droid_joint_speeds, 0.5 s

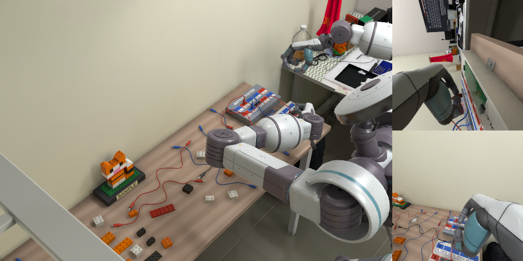R joints 103 91 -70 115 106 -47 30, 636 -398 272, 0 57 -82, 100 1 0, 6, tips 24 39 133, 26 77 135, 9 54 92. L joints 108 -1 -108 107 -1 -66 29, 602 -369 77, 88 -5 -48, 1 100 -10, 0, tips 26 -45 133, 27 -69 136, 9 -56 79. Torso joints 422. Camera -244 1157 1560, 50 -54 -68, -74 -67 -1

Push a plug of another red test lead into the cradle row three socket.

[0.00, 0.00, 0.00, 0.00, 0.00, 0.00, 0.00, 0.95, 0.000, 0.000, 0.000, 0.000, 0.000, 0.000, 0.000, 0.000, 0.000, 0.00, 0.00, -0.01, -0.01, 0.00, 0.00, -0.01, 1.00, 0.000, 0.000, 0.000, 0.000, 0.000, 0.000, 0.000, 0.000, 0.000, 0.000]
